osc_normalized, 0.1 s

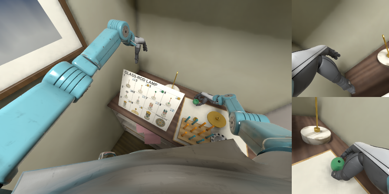R 462 -472 30, 3 44 -90, 100 -7 0, 26, tips 15 18 124, 16 74 126, 7 44 69. L 656 -57 355, 10 -11 -99, -80 58 -15, 96, tips 15 12 123, 21 -106 124, 4 -106 125. Base. Camera 100 -10 701, 57 -8 -82, -14 -99 0

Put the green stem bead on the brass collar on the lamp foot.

[0.022, 0.024, 0.090, 0.000, 0.000, 0.000, 0.78, 0.000, 0.000, 0.000, -0.003, -0.006, -0.006, 0.000, 0.000, -0.012, 0.000, 0.000, 0.000, 0.000, 0.000, 0.000, -1.00, 0.000, 0.000, 0.000, 0.000, 0.000, 0.000, 0.000, 0.000, 0.000, 0.000, 0.000, 0.000]
